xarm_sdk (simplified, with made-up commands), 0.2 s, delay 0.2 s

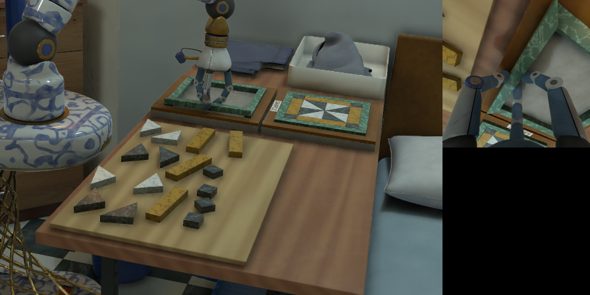R 424 260 51, -2 -9 -100, 1 100 -9, 22, tips 0 -22 146, 14 11 145, -14 11 145. Base. Camera 831 -1498 723, -19 90 -40, 97 24 7
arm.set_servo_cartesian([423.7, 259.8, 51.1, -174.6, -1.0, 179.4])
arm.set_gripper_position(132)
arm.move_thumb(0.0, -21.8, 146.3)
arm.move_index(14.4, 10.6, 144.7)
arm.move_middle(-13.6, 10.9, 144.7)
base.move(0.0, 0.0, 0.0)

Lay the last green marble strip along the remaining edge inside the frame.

arm.set_servo_cartesian([423.5, 262.1, 43.6, -174.6, -0.9, 179.4])
arm.set_gripper_position(141)
arm.move_thumb(0.0, -23.0, 146.4)
arm.move_index(15.5, 10.8, 144.8)
arm.move_middle(-14.8, 11.5, 144.9)
base.move(0.0, -0.1, 0.0)
